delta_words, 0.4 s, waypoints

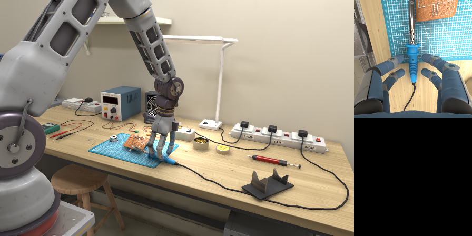R -49 402 835, -10 99 5, 44 0 90, 37, tips 18 -27 146, 18 27 146, -18 27 146, -18 -27 146. Base. Camera 441, 1 31 95, 100 -3 0

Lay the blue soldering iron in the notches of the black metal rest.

R down 19 tipaway 0 close 1t500501501i500500501m500500501r500501501 B500500500
